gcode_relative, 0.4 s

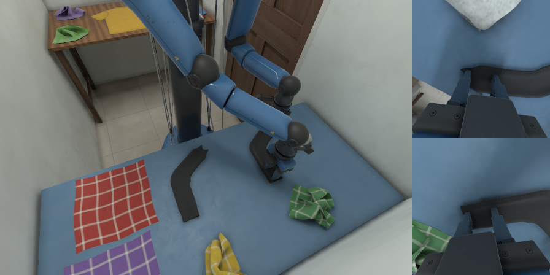R 493 147 770, 0 -1 -100, -100 3 0, 39. L 304 261 770, 0 0 -100, 51 -86 0, 41. Base. Camera 736 -228 1444, -56 23 -79, 36 93 2

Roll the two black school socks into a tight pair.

T1 G91 G1 X-0.9 Y0.0 Z0.3 A0.4 B0.1 C0.0 S36.5
